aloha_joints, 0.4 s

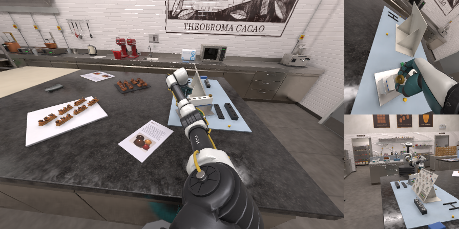R joints 51 58 52 8 -88 48, 382 -789 166, 0 -1 -100, 4 -100 1, 26, tips 16 27 124, 24 68 125, 6 68 125, -9 40 59, -21 40 54. Torso joints 346. Base. Head -58 34. Camera 58 -82 563, 41 -70 -58, -85 -53 3
[0.886, 1.017, 0.912, 0.143, -1.534, 0.840, 0.27, 0.016, 0.027, 0.124, 0.024, 0.068, 0.125, 0.006, 0.068, 0.125, -0.009, 0.040, 0.059, -0.021, 0.040, 0.054, 0.346, 0.000, 0.000, 0.000, -1.016, 0.599]

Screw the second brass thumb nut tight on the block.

[0.524, 1.306, 1.084, 0.893, -1.264, 0.341, 0.29, 0.015, 0.025, 0.124, 0.023, 0.068, 0.125, 0.006, 0.068, 0.125, -0.009, 0.040, 0.061, -0.021, 0.040, 0.055, 0.346, 0.000, 0.000, 0.001, -1.016, 0.599]
